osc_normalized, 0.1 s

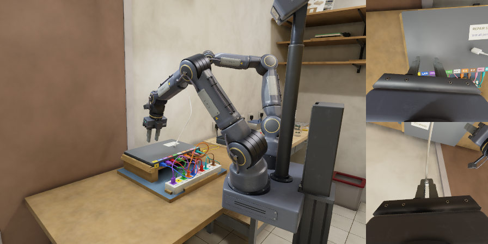R 568 -107 461, 67 17 -72, -21 98 3, 9. L 577 119 208, 25 -8 -97, -31 -95 0, 36. Base. Camera -185 984 543, 54 -81 -21, -83 -56 2

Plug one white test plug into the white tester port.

[-0.088, -0.119, -0.098, -0.010, 0.079, -0.035, 1.00, -0.001, -0.060, -0.003, -0.001, 0.001, 0.130, 0.35, 0.000, 0.000, 0.000]
